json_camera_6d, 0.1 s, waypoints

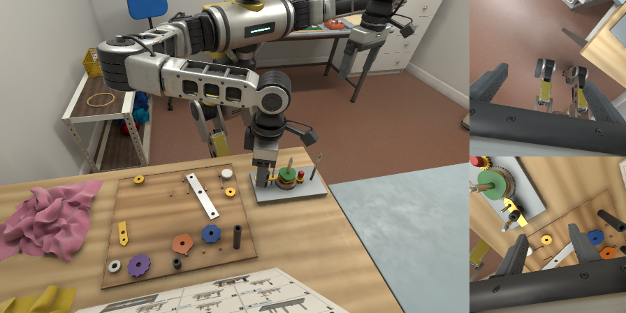R 64 35 569, -2 71 71, -14 70 -70, 59. L 363 -259 719, -2 71 71, -84 37 -40, 110. Base. Camera 571, 2 -71 -71
{"right": {"position": [0.064, 0.035, 0.569], "rotation": [0.990, 0.113, -0.084, -0.139, 0.697, -0.704], "gripper": 0.059}, "left": {"position": [0.363, -0.259, 0.719], "rotation": [0.545, 0.601, -0.585, -0.838, 0.370, -0.401], "gripper": 0.110}, "base": [0.000, 0.000, 0.000]}

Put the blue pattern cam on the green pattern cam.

{"right": {"position": [-0.003, 0.095, 0.556], "rotation": [0.929, 0.274, -0.249, -0.370, 0.651, -0.663], "gripper": 0.059}, "left": {"position": [0.363, -0.259, 0.719], "rotation": [0.545, 0.601, -0.585, -0.838, 0.371, -0.401], "gripper": 0.110}, "base": [0.000, 0.000, 0.000]}
